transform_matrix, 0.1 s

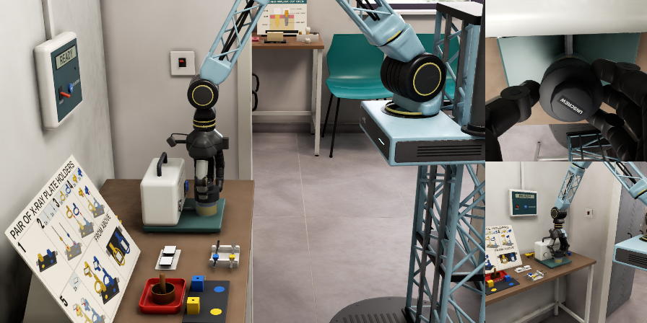R 643 95 95, 0 -1 -100, -18 -98 1, 62, tips 0 -38 175, 30 34 178, 0 47 178, -30 34 177. Base. Camera 619 1759 787, -4 -94 -35, -100 5 -1
matrix: 0.984 -0.176 0.005 0.643 -0.176 -0.984 -0.010 0.095 0.006 0.009 -1.000 0.095; gripper: 0.062; thumb: 0.000 -0.038 0.175; index: 0.030 0.034 0.178; middle: 0.000 0.047 0.178; ring: -0.030 0.034 0.177
base: 0.000 0.000 0.000

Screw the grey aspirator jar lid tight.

matrix: 0.983 -0.183 0.005 0.643 -0.183 -0.983 -0.008 0.094 0.006 0.007 -1.000 0.094; gripper: 0.049; thumb: 0.000 -0.040 0.175; index: 0.030 0.035 0.178; middle: 0.000 0.048 0.178; ring: -0.030 0.035 0.177
